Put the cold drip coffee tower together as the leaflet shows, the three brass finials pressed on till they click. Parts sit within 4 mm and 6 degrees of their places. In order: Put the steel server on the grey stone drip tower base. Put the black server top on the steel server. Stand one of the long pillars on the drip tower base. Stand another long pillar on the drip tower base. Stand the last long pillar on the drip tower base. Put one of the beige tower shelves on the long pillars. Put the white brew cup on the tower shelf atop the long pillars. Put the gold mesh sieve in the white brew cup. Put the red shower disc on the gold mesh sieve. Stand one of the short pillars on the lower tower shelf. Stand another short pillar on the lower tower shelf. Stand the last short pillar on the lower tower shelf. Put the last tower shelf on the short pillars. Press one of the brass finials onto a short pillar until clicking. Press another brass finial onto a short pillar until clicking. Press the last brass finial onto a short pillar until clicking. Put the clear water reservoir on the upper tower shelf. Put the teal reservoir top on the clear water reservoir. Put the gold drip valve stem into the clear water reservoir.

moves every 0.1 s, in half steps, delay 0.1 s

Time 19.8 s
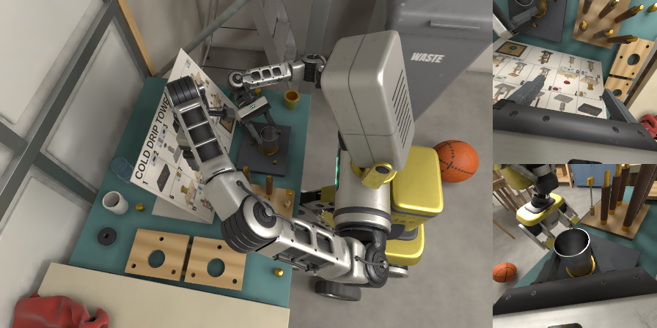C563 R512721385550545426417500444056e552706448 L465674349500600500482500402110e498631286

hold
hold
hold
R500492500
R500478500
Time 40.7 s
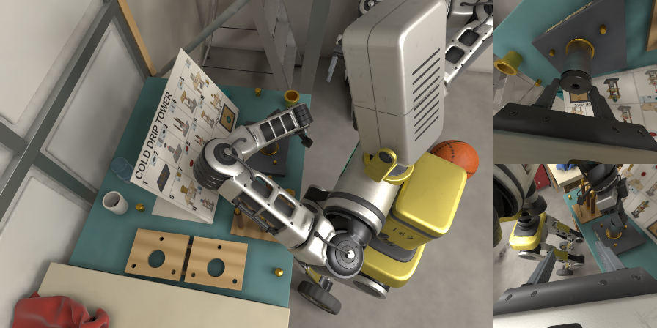C563 R565679404470561427408501538076e650639423 L511711386467586538424500435057e482635318

L500506500
hold
hold
L500504500498500499517
hold
L500500500500500500500
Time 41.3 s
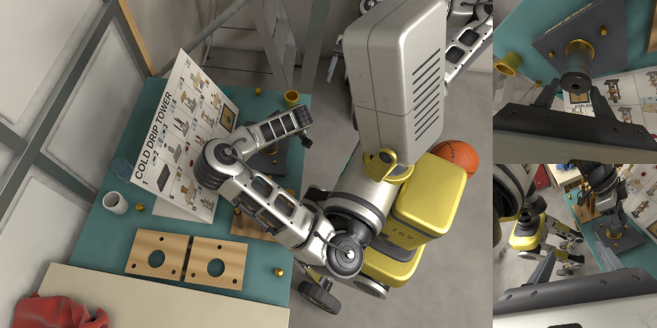C563 R565679404470561427408501538076e650639423 L511712386468587538424500436073e482635318

hold
L500494500
L500482500
L500470500
L500464497498500499500
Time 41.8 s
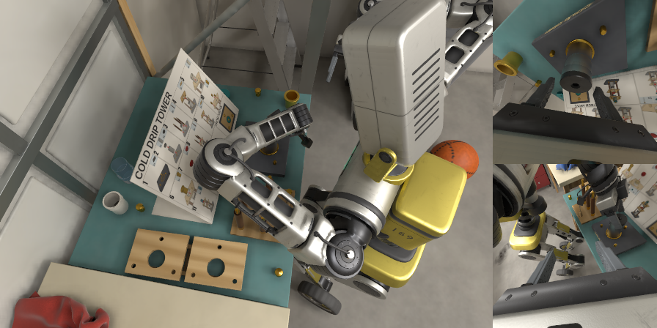C563 R565679404470561427408501538076e650639423 L511710386468586538424500436074e482634318

L496458489495500496478
L487446471488500490500
L479436449483502486500
L473438429478502482500
L467448414477502481500
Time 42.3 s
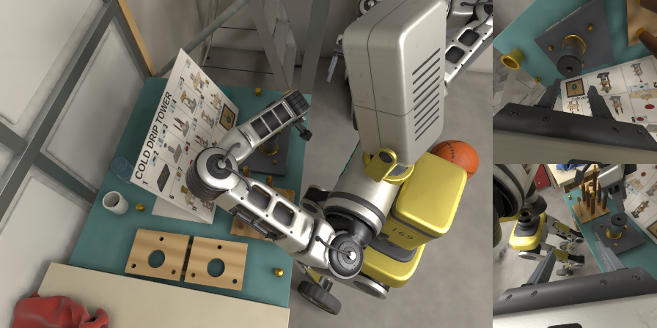C563 R565679404470561427408501538076e650639423 L508697380474591532423500436052e480629308

L465462404475502480500
L462472401475502480500e478506410
L458478406476502483500e485510418
L459486417477502484500e489514431
L468498438481502485500
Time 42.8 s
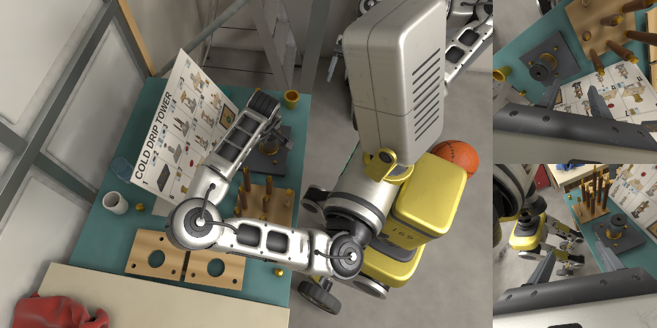C563 R565679404470561427408501538076e650639423 L498686355491599511422500438052e473629284

L477510458485502490500
L488516480489500494500
L495518493
L498516499
L501510498
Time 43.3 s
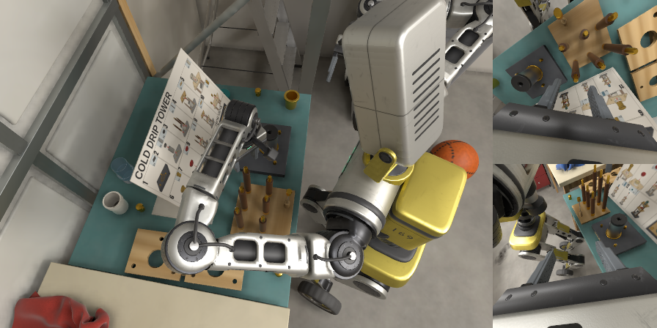C563 R565679404470561427408501538076e650639423 L493688346500600500421500438052e471633277

L500504500
hold
hold
hold
L500514500
